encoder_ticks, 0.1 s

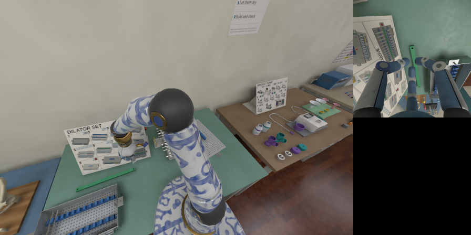R joints -21 22 16 114 -3 42 -104, 399 254 146, 1 9 -100, -79 61 5, 14, tips 0 -15 146, 13 8 147, -13 7 147. Torso joints 580. Base. Camera 17 123 768, 67 -25 -70, -34 -94 0
1812,2297,2233,3347,2012,2520,866,14,0,-15,146,13,8,147,-13,7,147,580,0,0,2048

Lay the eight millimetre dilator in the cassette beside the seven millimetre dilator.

1914,2300,2239,3344,1999,2534,693,15,0,-15,146,13,8,147,-13,7,147,580,0,0,2048
